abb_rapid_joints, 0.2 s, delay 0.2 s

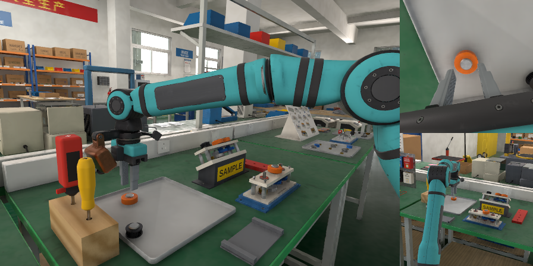R joints 1 26 75 0 78 -71, 915 -11 62, 0 0 -100, -94 34 0, 38. Camera 500 513 340, 36 -91 -19, -93 -37 4
MoveAbsJ [0.7,26.2,75.0,0.1,78.5,-70.9], vmax, fine, tool0;
g_MoveTo 37.6;

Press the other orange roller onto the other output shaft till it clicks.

MoveAbsJ [0.7,26.5,76.9,0.1,76.3,-70.9], vmax, fine, tool0;
